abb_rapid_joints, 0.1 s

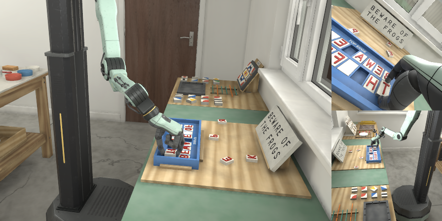R joints 59 19 73 35 -73 -65, 475 -417 54, 4 -1 -100, 100 2 4, 24, tips 19 26 148, 20 84 150, 8 54 75, -13 51 67. Torso joints 739. Base. Camera 599 -1521 614, -13 93 -33, 99 15 3
MoveAbsJ [59.0,19.0,73.4,35.0,-73.2,-64.9], vmax, fine, tool0;
g_MoveTo 24.0;
Set_thumb [19.0,26.2,148.2];
Set_index [19.7,84.4,149.6];
Set_middle [8.3,54.1,75.3];
Set_ring [-13.4,51.3,67.2];
Set_torso [738.6];
Set_base [0.0,0.0,0.0];

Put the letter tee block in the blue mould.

MoveAbsJ [59.0,19.0,73.5,35.1,-73.2,-64.9], vmax, fine, tool0;
g_MoveTo 9.2;
Set_thumb [20.0,35.6,146.6];
Set_index [20.6,75.7,148.5];
Set_middle [8.3,53.3,75.9];
Set_ring [-13.3,50.5,67.8];
